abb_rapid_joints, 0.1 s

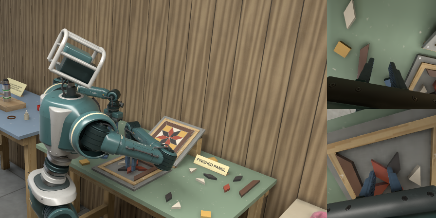R joints 67 14 -86 110 -111 95 73, 332 14 36, -1 0 -100, -34 94 0, 29. L joints 80 76 -85 118 -94 87 -118, 378 340 97, 0 0 -100, 35 -94 0, 36. Torso joints 423. Base. Camera -456 -1486 923, 51 80 -32, 86 -51 8
T_ROB_R: MoveAbsJ [67.3,14.3,-85.9,109.5,-111.0,95.5,73.2], vmax, fine, tool0;
T_ROB_R: g_MoveTo 28.9;
T_ROB_L: MoveAbsJ [80.0,76.3,-85.3,118.1,-94.4,86.6,-117.9], vmax, fine, tool0;
T_ROB_L: g_MoveTo 36.3;
Set_torso [423.4];
Set_base [0.0,0.0,0.0];

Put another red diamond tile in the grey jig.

T_ROB_R: MoveAbsJ [67.4,14.3,-85.8,109.6,-110.8,95.6,73.3], vmax, fine, tool0;
T_ROB_R: g_MoveTo 44.1;
Set_base [-0.1,0.0,0.0];
